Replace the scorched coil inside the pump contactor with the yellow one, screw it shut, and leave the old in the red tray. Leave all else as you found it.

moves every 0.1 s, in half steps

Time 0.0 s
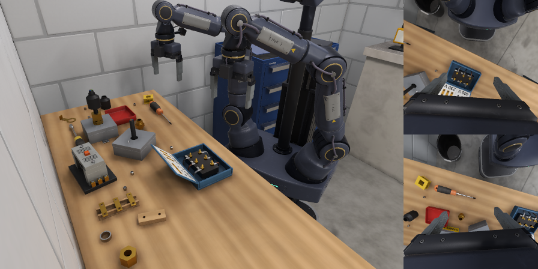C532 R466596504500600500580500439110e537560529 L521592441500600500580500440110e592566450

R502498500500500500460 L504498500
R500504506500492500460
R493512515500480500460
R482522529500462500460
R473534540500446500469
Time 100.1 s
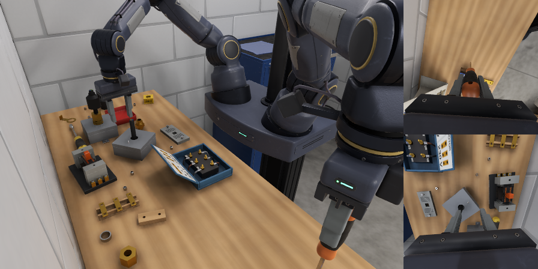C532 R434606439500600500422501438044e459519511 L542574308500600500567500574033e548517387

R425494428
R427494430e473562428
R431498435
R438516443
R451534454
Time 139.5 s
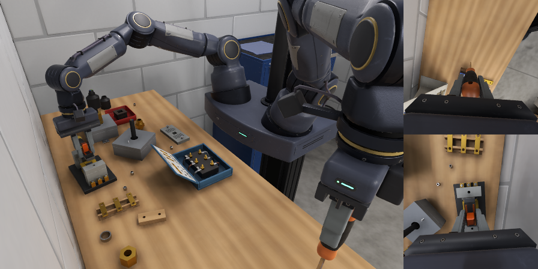C532 R412625418506599492422500437024e447549489 L542574308500600500567500574033e548517387

R502506504e494514502
R500508504e498510498
R500508504
R498506506
R500506506
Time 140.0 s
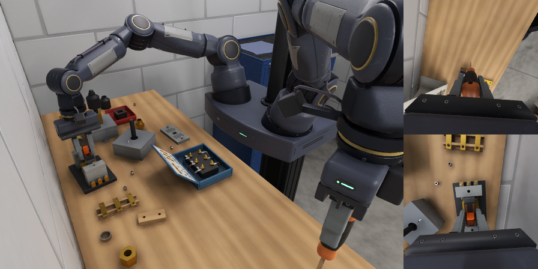C532 R412627419506599492422500437024e446551490 L542574308500600500567500574033e548517387

R500506504502500502500
R502506502506500504500
R502506502508500507500
R502506502508500507500
R502506500508500507500
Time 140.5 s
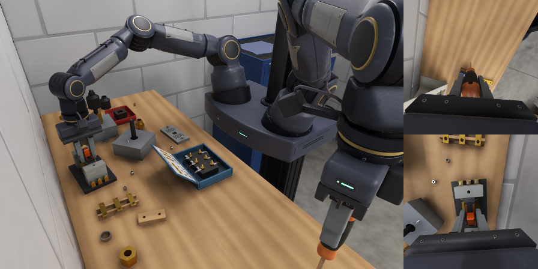C532 R412630419502600498422500437024e447551487 L542574308500600500567500574033e548517387

R502506500506500504500
R502508502
R502508504
R502508504
hold
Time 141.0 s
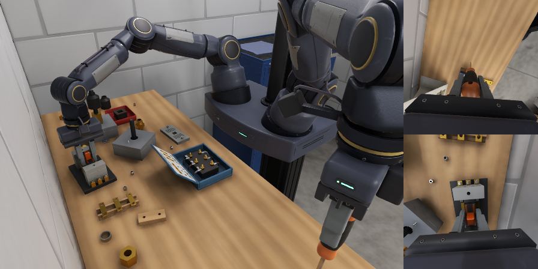C532 R412632419501600500422500437024e448552486 L542574308500600500567500574033e548517387

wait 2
R500500502500500500514
hold
R502500502
hold
R502498502
hold
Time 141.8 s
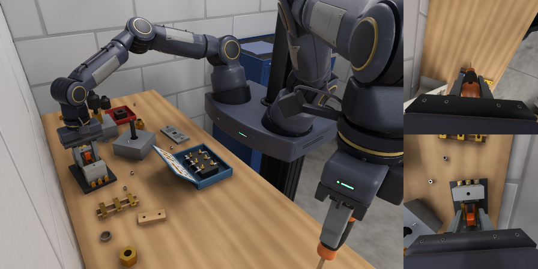C532 R412632419501600500422500437038e448552485 L542574308500600500567500574032e548517387

R502482502
R502458502
R502432504
R504416506
R517416517500500500536
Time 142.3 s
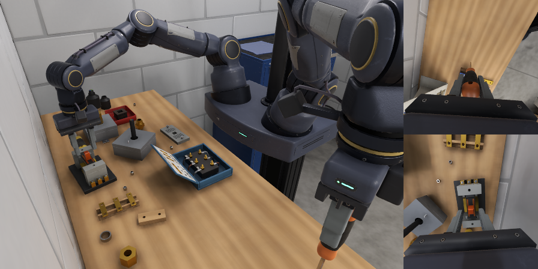C532 R412619419500600500422500437038e450546487 L542574308500600500567500574032e548517387

R533432535e505446544
R550456552e503444564
R561480563e507444571
R573494572e512444573
R577498574e519446572
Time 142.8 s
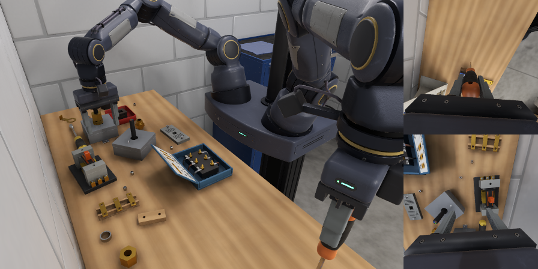C532 R426609432500600500422500437074e452529504 L542574308500600500567500574032e548517387

R580498578e525448570
R578498578e529452566
R578500578e533456561
R580500578e542454559
R580500578e546456556
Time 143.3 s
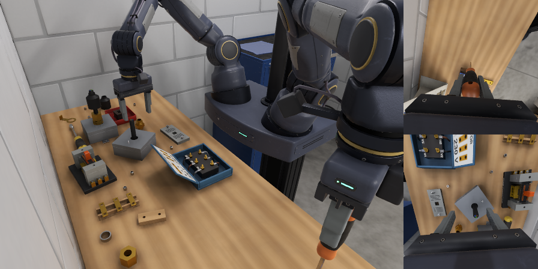C532 R448609453500600500422500437074e462515522 L542574308500600500567500574032e548517387

R578500576e548460552
R578508578e551464548
R576520576e545470540
R565542563e523486520
R550568550e490506495
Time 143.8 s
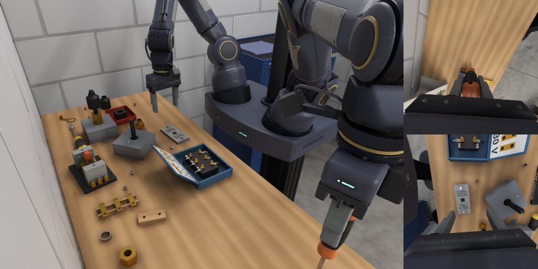C532 R468614473500600500422500437074e474506533 L542574308500600500567500574032e548517387

R532578532500500500500e466522477
R517568517
R508542507
R504518502
hold
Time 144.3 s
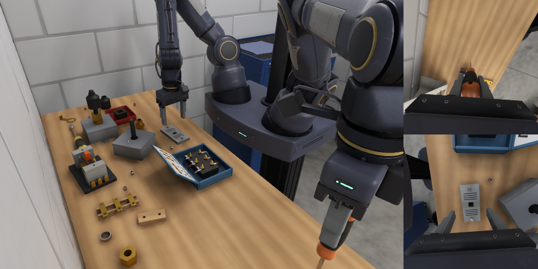C532 R473629477500600500422500437074e467511528 L542574308500600500567500574032e548517387

hold
hold
R500520502
R500542502500502500500
R500554502
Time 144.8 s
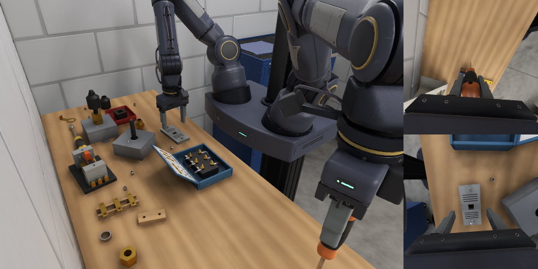C532 R473635477500600500422500438074e463513525 L542574308500600500567500574032e548517387

R500556500
R502546500e468534469
R502532502
R500516504
R500504502
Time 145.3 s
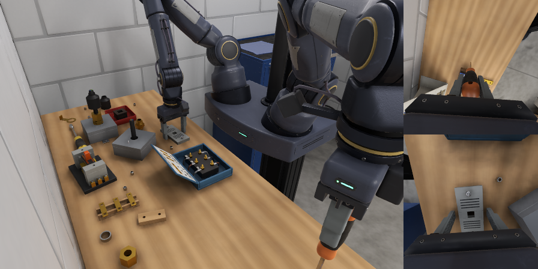C532 R473645477500600500422500438074e457521517 L542574308500600500567500574032e548517387

hold
R502498502500500500473
hold
hold
hold
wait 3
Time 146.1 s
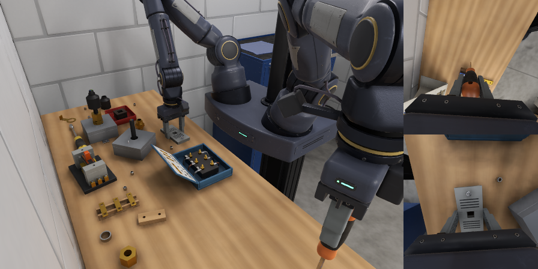C532 R473644477500600500422500438056e457520517 L542574308500600500567500574032e548517387

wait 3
R500492500
R500482500
R502460502
R502436502
R500414502
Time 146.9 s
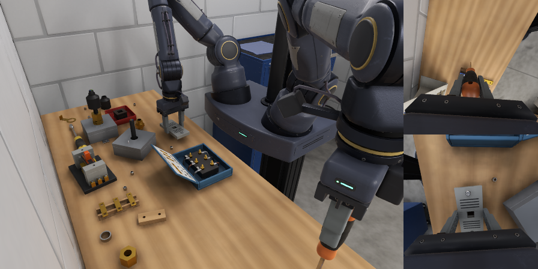C532 R473636477500600500422500438056e462515523 L542574308500600500567500574032e548517387

R498400500
R489396487e558460553
R474406472e538478533
R453432454e502500502
R435456437e468518477
